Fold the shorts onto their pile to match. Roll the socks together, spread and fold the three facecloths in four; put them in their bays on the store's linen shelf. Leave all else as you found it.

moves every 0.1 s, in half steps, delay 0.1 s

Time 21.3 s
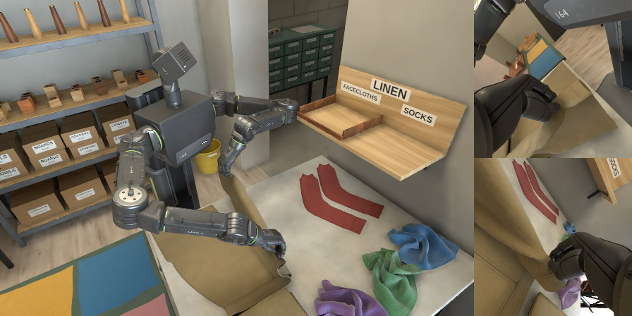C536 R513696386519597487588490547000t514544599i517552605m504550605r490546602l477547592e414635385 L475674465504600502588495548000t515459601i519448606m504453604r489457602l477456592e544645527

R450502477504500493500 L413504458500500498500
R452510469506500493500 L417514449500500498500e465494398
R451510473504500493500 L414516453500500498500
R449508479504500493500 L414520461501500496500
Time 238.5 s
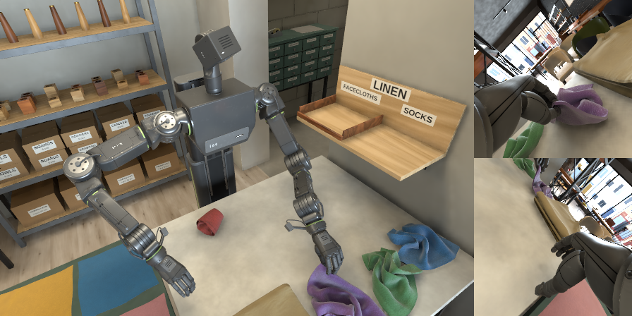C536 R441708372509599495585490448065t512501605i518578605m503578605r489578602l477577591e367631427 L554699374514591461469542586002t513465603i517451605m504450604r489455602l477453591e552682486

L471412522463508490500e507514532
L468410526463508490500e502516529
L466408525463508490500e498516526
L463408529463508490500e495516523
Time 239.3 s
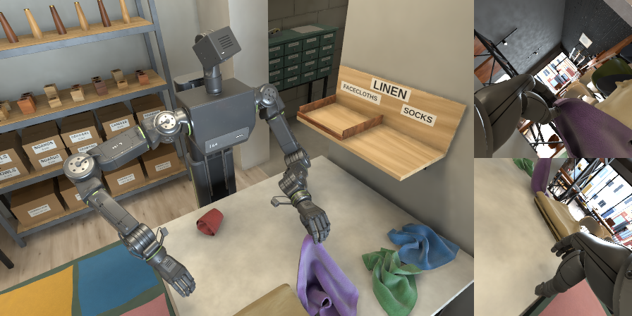C536 R441708372509599495585490448065t512501605i518578605m503578605r489578602l477577591e367631427 L543670380519568429482574565002t513465603i517451605m504450604r489455602l477453591e552687494

L494480507492502498500
hold
hold
hold
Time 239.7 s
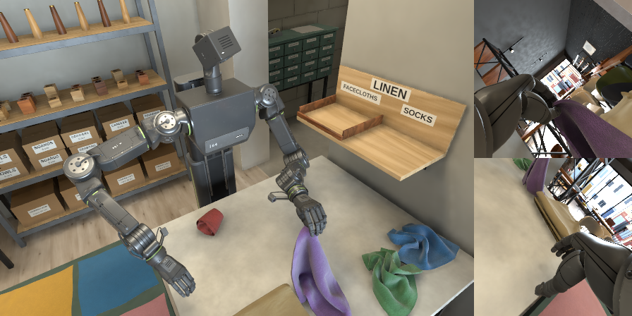C536 R441708372509599495585490448065t512501605i518578605m503578605r489578602l477577591e367631427 L542667381519564426484577562002t513465603i517451605m504450604r489455602l477453591e552687494

hold
hold
hold
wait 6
L497504514502500500500
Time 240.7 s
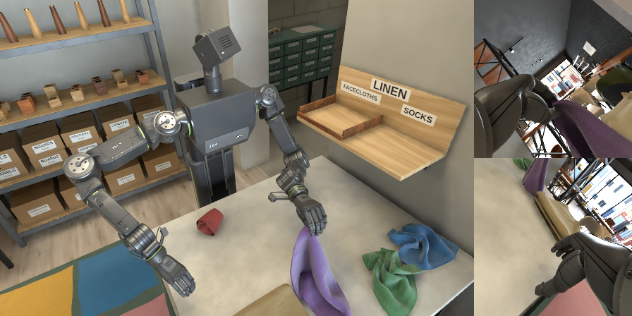C536 R441708372509599495585490448065t512501605i518578605m503578605r489578602l477577591e367631427 L542667381519564426484577562002t513465603i517451605m504450604r489455602l477453591e552687494

L494508525
L491514541506500501500
L488518553506500501500
L485520558508500502500
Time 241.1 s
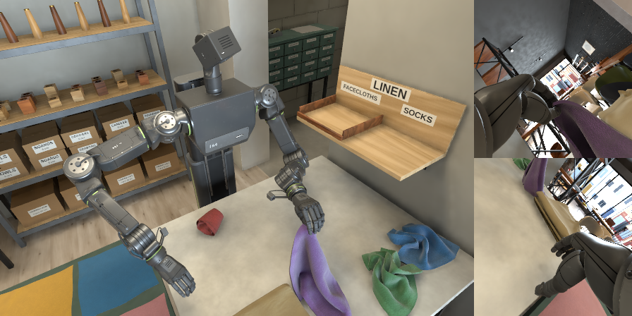C536 R441708372509599495585490448065t512501605i518578605m503578605r489578602l477577591e367631427 L541669386519566427484575564002t513465603i517451605m504450604r489455602l477453591e552689498

L485522558508500502500
L487518550508500502500
L491514539
L494508525
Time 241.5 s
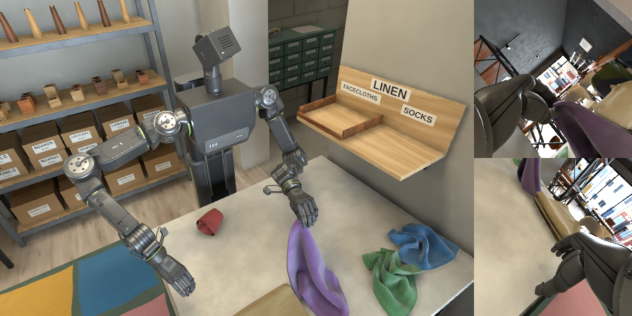C536 R441708372509599495585490448065t512501605i518578605m503578605r489578602l477577591e367631427 L538672394518569430483573567002t513465603i517451605m504450604r489455602l477453591e552691504

hold
hold
hold
hold
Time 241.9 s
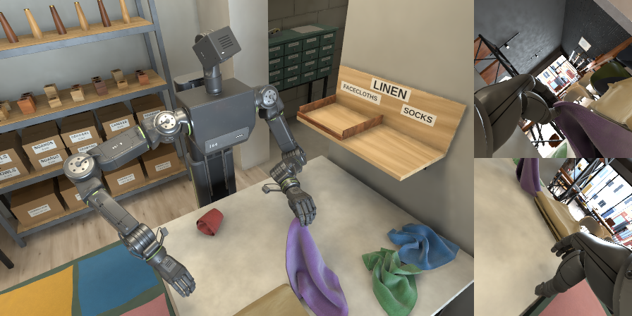C536 R441708372509599495585490448065t512501605i518578605m503578605r489578602l477577591e367631427 L538673395518569430483572567002t513465603i517451605m504450604r489455602l477453591e552691506

hold
hold
B496498500
B486490501
B473481501
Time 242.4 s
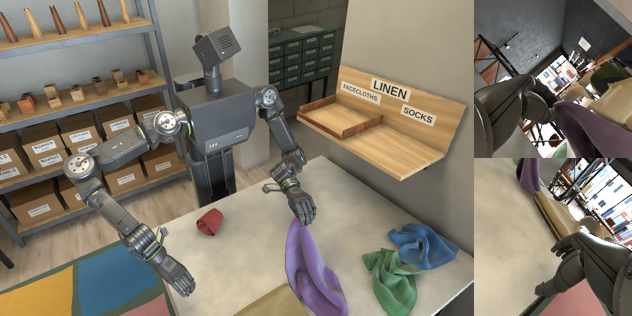C536 R441708372508600495585490448065t512501605i518578605m503578605r489578602l477577591e367631427 L538673395518569430483572567002t513465603i517451605m504450604r489455602l477453591e551691506

B463474501
B459472501
B463475502
B475482501
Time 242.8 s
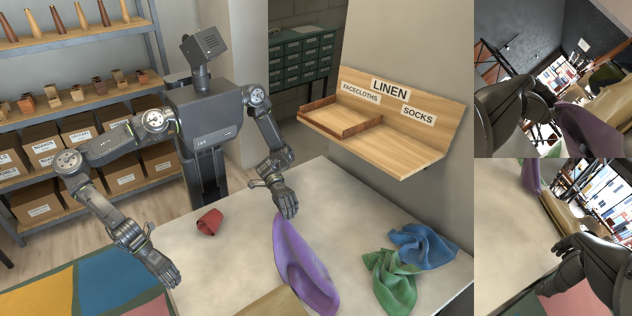C536 R424708381509599494585489449065t512501605i518578605m503578605r489578602l477577591e348631437 L520672405518569430483572567002t513465603i517451605m504450604r489455602l477453591e532691516

B490492500
hold
hold
hold
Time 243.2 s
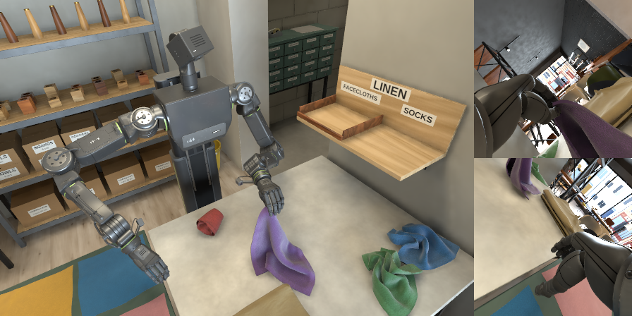C536 R420708383508599495585490449065t512501605i518578605m503578605r489578602l477577591e346632437 L517673406518569430482572567002t513465603i517451605m504450604r489455602l477453591e530691517

hold
hold
hold
hold
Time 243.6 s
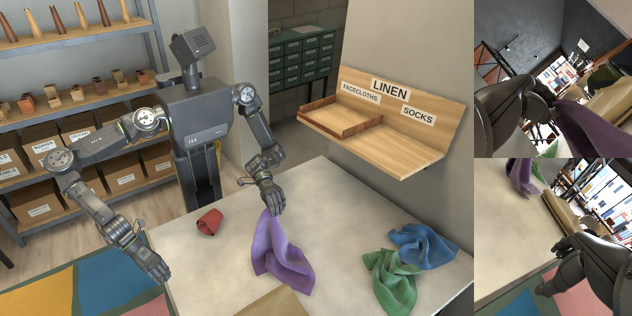C536 R420708383509599494585490449065t512501605i518578605m503578605r489578602l477577591e346631438 L516673407518569430483572567002t513465603i517451605m504450604r489455602l477453591e530691517

hold
hold
hold
hold
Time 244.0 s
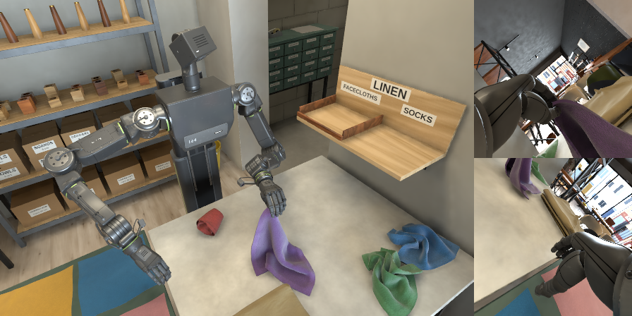C536 R420708383509599495585490449065t512501605i518578605m503578605r489578602l477577591e346631438 L517673406518569430483572567002t513465603i517451605m504450604r489455602l477453591e530691517

hold
R511492506t500499500r500499500l499502500 L507508516506504501500
R520486511498498498500t501504500i500498500m500499500r500496500l500499500 L512518529510506502500
R535480516t500501500m500498500r500498500 L518532547518510504500
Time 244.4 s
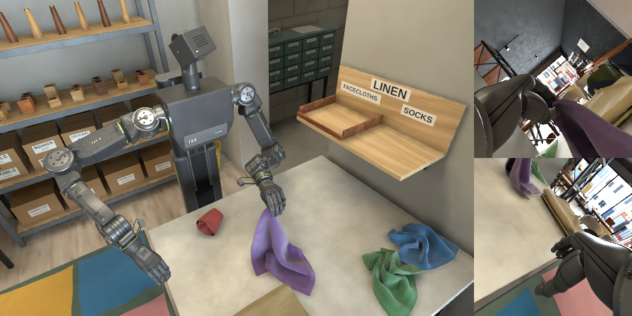C536 R421708383509599495585490449065t512500605i518578605m503578605r489578602l477578591e346631438 L517673407517570431483571568002t513465603i517451605m504450604r489455602l477453591e531691519

R547476519497498497500t500504500i500496500m500495500r500495500l500496501 L524540559523514505500
R555476520497498497500t500503500i500495500m500495500r500496500 L525544563527516506500
R559478521497498495500m500495500r500495500l500496501 L527546563528516504500
R563482520t500503500i500495500m500495500r500496500l500497500 L524544560526514504500
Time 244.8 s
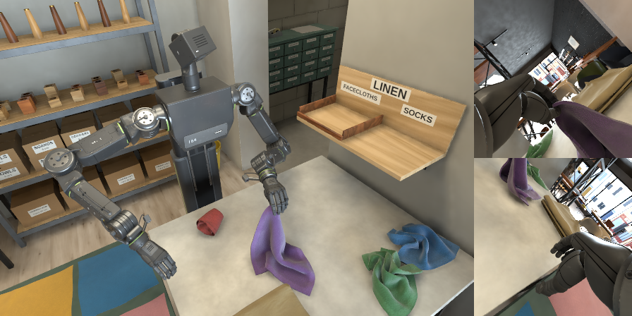C536 R428704385510599493586488450056t512504605i518573605m503573605r489573602l477574592e347633436 L520680416511579439487562577002t513465603i517452605m504450604r489455602l477453591e540687527

R568486519t500503500i500495500m500495500r500496500l500497500 L523542556524512503500
R572490518t500503500r500498500 L521540552521510505500
R574492516500500500500t500503500i500497500m500497500r500498500l500498500 L520540549518508504500
R576494517502502502500t500504500 L520540549516506501500
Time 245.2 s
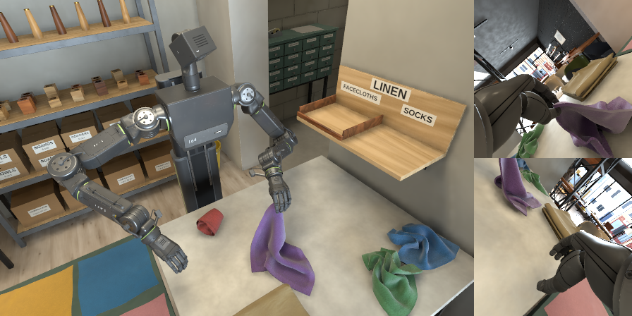C536 R438702388512599493586487450048t513508605i518568605m504568605r489569602l477570592e351637432 L523687425506586449491551585002t513465603i517452605m504450604r489455602l477453591e547683535

R578494517i500498500m500498500r500497500l500498500 L518538547516506501500
R582494520502502502500t500504500r500498500 L519536545516504501500
R586494519500502502500t500504500i500497500m500498500r500497500l500498500 L518536541516504501500
R588496519500502502500t500501500i500498500m500498500 L518534539514504501500
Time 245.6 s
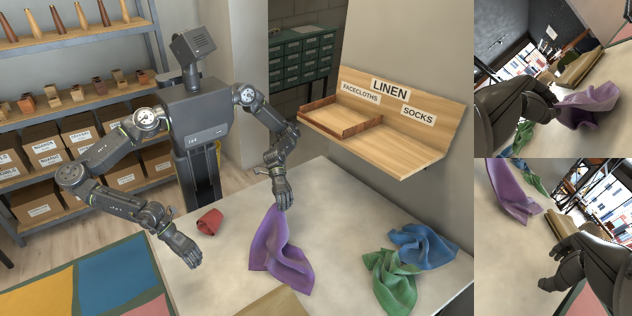C536 R449702390510599494585488449042t513511605i518566605m504566605r489566602l477568592e357642428 L526693432503590456493544589002t513465603i517452605m504450604r489455602l477453591e550680541

R588496519t500502500l500498500e567538466 L515532534514506501500
R576498517502502500500t500507499i500496499m500498499e564530469 L512526529512504501500
R561498513502502500500t500502500i500498500m500499500 L510518521510504500500
R537498510i500501500 L505510513
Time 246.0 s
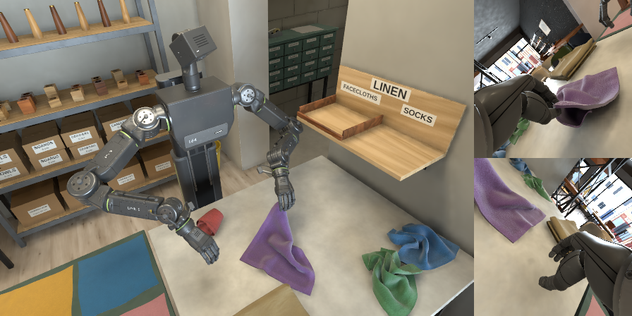C536 R465701393509599494585489448034t513516604i518562605m504564605r489565602l477566592e369649422 L529699438502593463495537593002t513465603i517452605m504450604r489455602l477453591e554676546

Rt500498500i500502500
Ri500501500 L499500504502500500500
hold
hold
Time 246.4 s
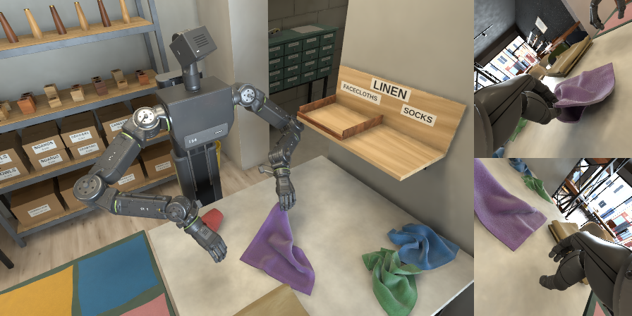C536 R468701394509599495585490448036t512515604i518564605m504564605r489565602l477566592e371650421 L529700439501594466496534594002t513465603i517452605m504450604r489455602l477453591e554675546

hold
R513502505500494502500
R529506508500486502500r500499500
R548514515499476504500
R560520517501470504500t500501500m500499500l500499500
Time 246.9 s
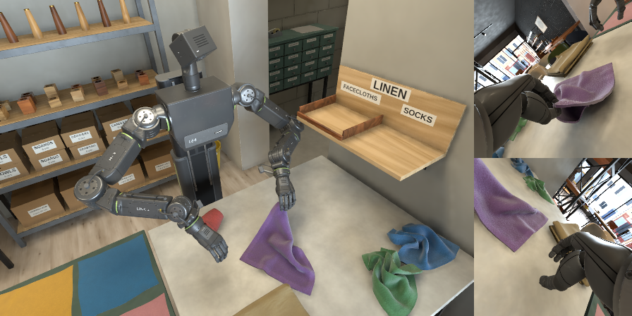C536 R470702395508600495587490451036t512515604i518564605m504564605r489564602l477566592e374651420 L529700439501594466496534594002t513465603i517452605m504450604r489455602l477453591e554675546

R565526520501466504500
R565530520501464504500
R563532522501462504500i500499500
R559536521501462506500
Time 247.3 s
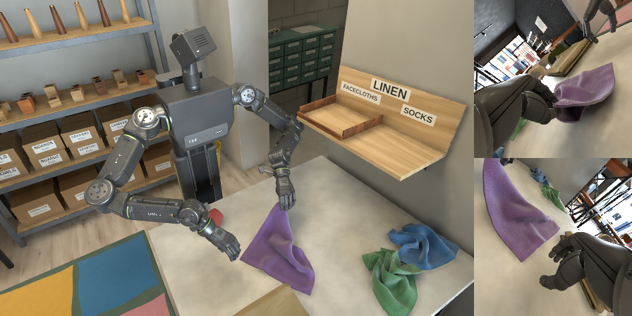C536 R481706398506600497595493469035t513516604i518563605m504563605r489564602l477565592e384653417 L529700439501594466496534594002t513465603i517452605m504450604r489455602l477453591e554675546

R557538521501464506500
R557542521501464506500
R551548521501466506500
R545552520501468506500
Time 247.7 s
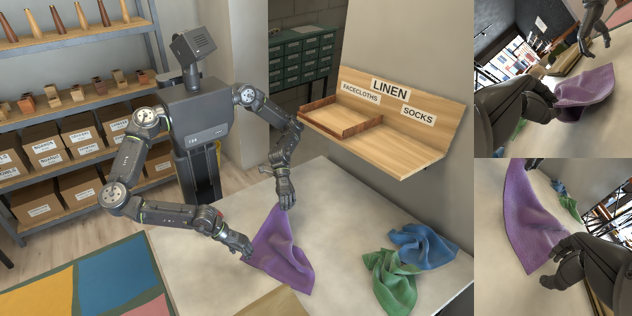C536 R490713401503600499599497489034t513516604i518563605m504563605r489564602l477565592e395655415 L529700439501594466496534594002t513465603i517452605m504450604r489455602l477453591e554675546

R530548515501478504500
R514540509
R503526505
hold
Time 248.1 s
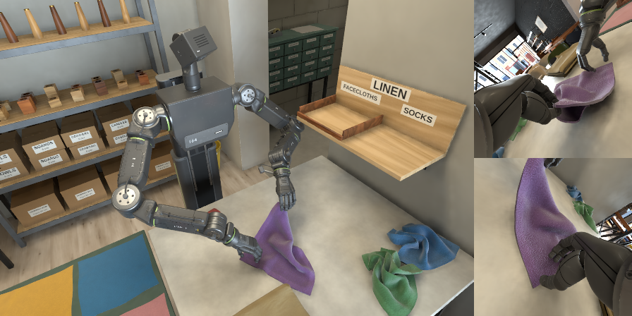C536 R495721403500600500600500501034t513516604i518563605m504563605r489564602l477565592e401658416 L529700439501594466496534594002t513465603i517452605m504450604r489455602l477453591e554675546

hold
hold
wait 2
R500500502
R500502502
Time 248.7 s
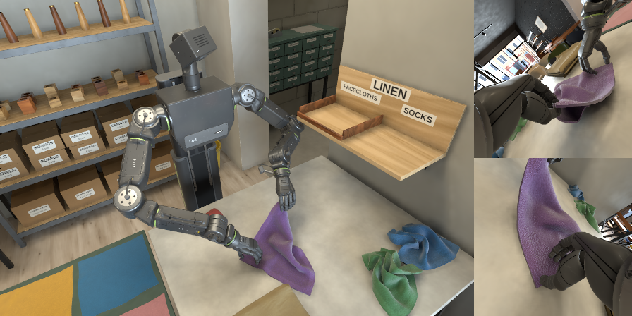C536 R495722403500600500600500501034t513516604i518563605m504563605r489564602l477565592e401658416 L529700439501594466496534594002t513465603i517452605m504450604r489455602l477453591e554675546

R500504502
R498506502
R498506500
R498506500
